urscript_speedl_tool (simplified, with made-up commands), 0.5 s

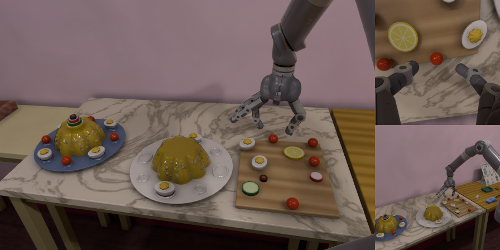R 238 513 783, -4 100 2, -91 -4 41, 66, tips 0 -46 176, 30 125 157, 0 44 178, -30 124 157. Base. Camera 592, -4 53 85, 100 7 0

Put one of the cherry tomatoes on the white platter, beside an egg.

speedl(in_tool([0.000, -0.003, 0.063, 0.00, 0.00, 0.02]), a=5)
rq_move(168)
set_thumb([0.000, 0.017, 0.000])
set_index([0.000, -0.002, 0.000])
set_middle([0.000, -0.020, 0.000])
set_ring([0.000, 0.001, 0.001])
set_base([0.000, 0.000, 0.000])
